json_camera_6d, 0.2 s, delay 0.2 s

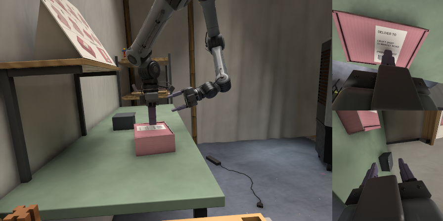R 29 -36 990, -94 33 -10, -31 -93 -20, 60. L -55 46 805, 5 98 17, -16 -16 97, 0. Base. Camera 268, -6 -98 -17
{"right": {"position": [0.029, -0.036, 0.990], "rotation": [0.163, 0.158, -0.974, -0.307, -0.930, -0.202], "gripper": 0.060}, "left": {"position": [-0.055, 0.046, 0.805], "rotation": [-0.985, 0.079, -0.153, -0.164, -0.160, 0.973], "gripper": 0.000}, "base": [0.000, 0.000, 0.000]}

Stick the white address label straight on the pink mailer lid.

{"right": {"position": [0.030, -0.035, 0.989], "rotation": [0.161, 0.158, -0.974, -0.306, -0.930, -0.202], "gripper": 0.060}, "left": {"position": [-0.042, 0.059, 0.807], "rotation": [-0.985, 0.080, -0.153, -0.164, -0.159, 0.973], "gripper": 0.000}, "base": [0.000, 0.000, 0.000]}
